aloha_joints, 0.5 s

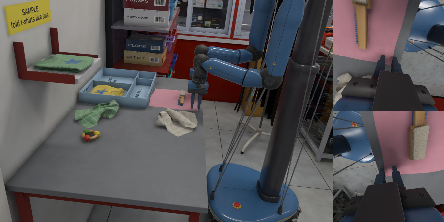R joints -22 -7 105 0 -98 -69, 375 -99 842, 1 0 -100, 100 1 1, 24. L joints -21 -6 104 0 -98 -69, 380 99 842, 1 0 -100, -100 0 -1, 22. Torso joints 756. Base. Camera 448 1448 1443, 5 -90 -43, -99 -9 7
[-0.373, -0.101, 1.819, -0.005, -1.709, -1.198, 0.24, -0.379, -0.115, 1.833, -0.003, -1.709, -1.199, 0.25, 0.756, 0.000, 0.000, 0.000]

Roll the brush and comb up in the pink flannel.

[-0.366, -0.094, 1.778, 0.001, -1.684, -1.205, 0.24, -0.377, -0.105, 1.789, 0.002, -1.687, -1.200, 0.22, 0.756, 0.000, 0.000, 0.000]
